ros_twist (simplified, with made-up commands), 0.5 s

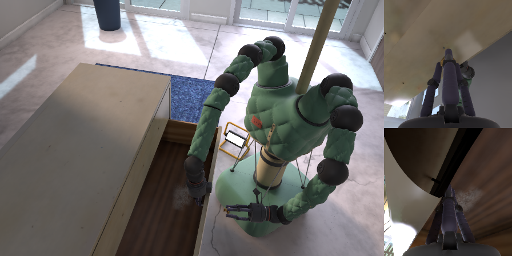R 604 93 542, -11 11 -99, 96 26 -7, 2. L 515 193 538, 81 -59 2, 58 79 19, 30. Camera 1100 680 1692, -43 -59 -68, -83 55 5

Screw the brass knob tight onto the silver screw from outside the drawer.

right_twist: {linear: {x: -0.004, y: 0.005, z: -0.001}, angular: {x: 0.02, y: 0.01, z: 0.00}}
right_gripper: {position: 0.000}
left_twist: {linear: {x: 0.006, y: -0.007, z: 0.000}, angular: {x: 0.00, y: 0.00, z: 0.00}}
left_gripper: {position: 0.000}
